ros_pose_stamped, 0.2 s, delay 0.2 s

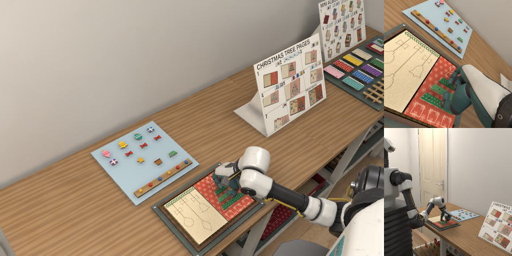R 349 -337 30, -18 8 -98, 89 -40 -20, 10, tips 18 29 106, 18 65 108, 7 44 67, -10 41 60, -22 40 54. Base. Camera 230 367 1008, 25 -66 -71, -90 -43 9
pose: {position: {x: 0.3491, y: -0.3369, z: 0.0301}, orientation: {x: -0.836, y: -0.540, z: 0.054, w: 0.084}}
gripper: {position: 0.0103}
thumb: {thumb_x: 0.0179, thumb_y: 0.0289, thumb_z: 0.1064}
index: {index_x: 0.0181, index_y: 0.0649, index_z: 0.1082}
middle: {middle_x: 0.0066, middle_y: 0.0435, middle_z: 0.0675}
ring: {ring_x: -0.0103, ring_y: 0.0407, ring_z: 0.0597}
little: {little_x: -0.0218, little_y: 0.0404, little_z: 0.0539}
base: {forward: 0.0000, left: 0.0000, turn_left: 0.000}

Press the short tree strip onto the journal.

pose: {position: {x: 0.3467, y: -0.3351, z: 0.0232}, orientation: {x: -0.836, y: -0.540, z: 0.054, w: 0.085}}
gripper: {position: 0.0101}
thumb: {thumb_x: 0.0178, thumb_y: 0.0290, thumb_z: 0.1064}
index: {index_x: 0.0177, index_y: 0.0648, index_z: 0.1082}
middle: {middle_x: 0.0066, middle_y: 0.0436, middle_z: 0.0729}
ring: {ring_x: -0.0102, ring_y: 0.0410, ring_z: 0.0638}
little: {little_x: -0.0215, little_y: 0.0397, little_z: 0.0590}
base: {forward: 0.0000, left: 0.0001, turn_left: 0.000}
